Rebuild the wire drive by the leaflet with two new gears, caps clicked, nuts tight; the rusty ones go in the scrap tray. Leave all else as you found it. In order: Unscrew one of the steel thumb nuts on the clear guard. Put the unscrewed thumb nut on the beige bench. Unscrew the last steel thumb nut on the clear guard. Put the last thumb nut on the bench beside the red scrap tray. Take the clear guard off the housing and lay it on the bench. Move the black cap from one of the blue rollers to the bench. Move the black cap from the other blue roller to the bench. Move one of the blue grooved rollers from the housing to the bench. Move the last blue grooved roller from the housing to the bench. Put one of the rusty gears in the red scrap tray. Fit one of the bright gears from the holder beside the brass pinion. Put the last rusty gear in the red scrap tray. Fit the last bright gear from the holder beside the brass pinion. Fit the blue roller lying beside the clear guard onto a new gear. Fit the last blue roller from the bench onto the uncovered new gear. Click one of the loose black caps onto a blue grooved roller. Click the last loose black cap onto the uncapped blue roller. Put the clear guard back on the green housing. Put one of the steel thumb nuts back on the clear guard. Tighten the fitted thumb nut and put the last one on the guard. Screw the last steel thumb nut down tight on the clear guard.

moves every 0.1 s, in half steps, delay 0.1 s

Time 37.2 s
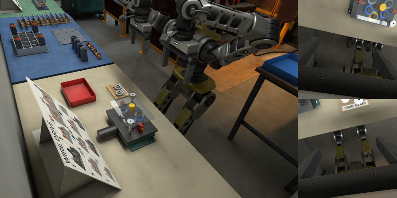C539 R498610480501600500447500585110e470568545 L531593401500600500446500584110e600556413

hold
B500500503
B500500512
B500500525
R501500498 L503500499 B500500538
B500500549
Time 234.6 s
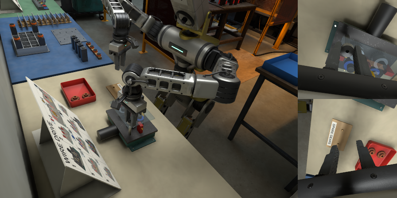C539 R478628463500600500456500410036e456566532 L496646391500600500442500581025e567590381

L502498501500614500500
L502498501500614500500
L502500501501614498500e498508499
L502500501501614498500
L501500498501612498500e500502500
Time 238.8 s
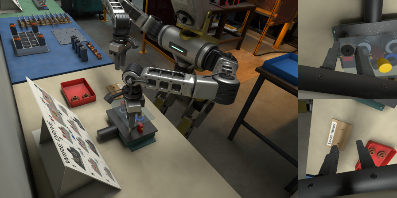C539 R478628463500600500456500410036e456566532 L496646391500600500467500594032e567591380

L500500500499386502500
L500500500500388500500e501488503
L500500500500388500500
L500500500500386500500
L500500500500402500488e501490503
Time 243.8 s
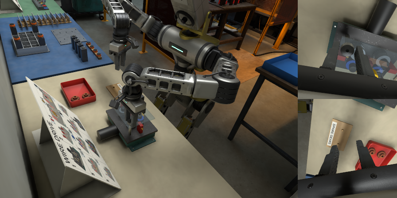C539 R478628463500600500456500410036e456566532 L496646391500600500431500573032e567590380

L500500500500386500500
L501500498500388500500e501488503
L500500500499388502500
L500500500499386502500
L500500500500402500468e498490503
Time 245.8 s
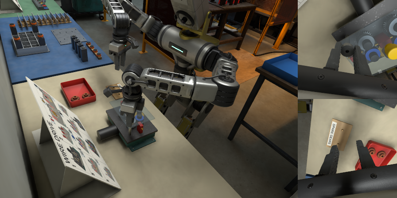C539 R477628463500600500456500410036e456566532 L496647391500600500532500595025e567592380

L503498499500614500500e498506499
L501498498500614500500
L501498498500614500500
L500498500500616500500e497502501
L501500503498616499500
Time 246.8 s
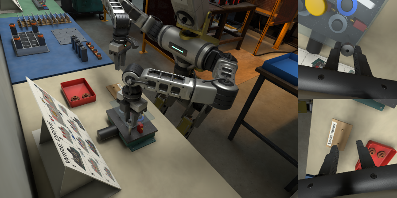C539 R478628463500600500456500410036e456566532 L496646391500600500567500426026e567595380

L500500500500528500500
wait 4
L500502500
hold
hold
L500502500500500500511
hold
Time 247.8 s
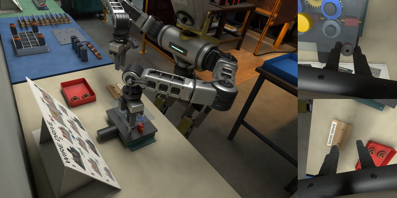C539 R478628463500600500456500410036e456566532 L496646391500600500542500409025e567596379

hold
hold
L501488498
L502466497
L510446485
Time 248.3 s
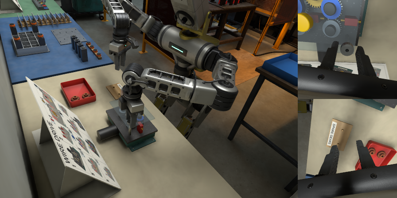C539 R478628463500600500456500410036e456566532 L496645390500600500542500409036e567596379

L523440465
L535442444e535472494
L543446433
L547452426
L549458422
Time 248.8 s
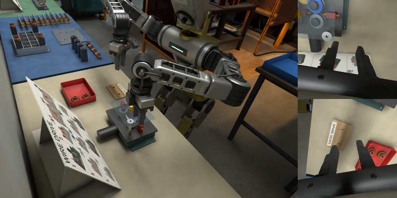C539 R478628463500600499456500410036e456566532 L504630378500600500542500409036e574590378

L546470427
L540484438
L528504456
L514520478e514504497
L504522493
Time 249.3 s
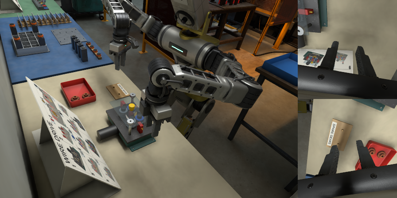C539 R478628463500600500456500410036e456566532 L514626362500600500542500409036e582590377

L501510498
hold
hold
hold
hold
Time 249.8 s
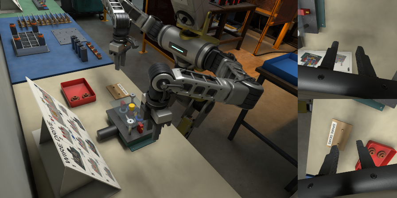C539 R478628463500600500456500410036e456566532 L515628362500600500542500409036e583590376

hold
hold
hold
hold
hold
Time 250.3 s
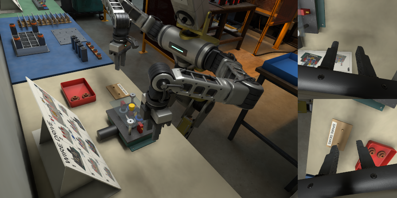C539 R478628463500600500456500410036e456566532 L515628362500600500542500409036e583590376

done
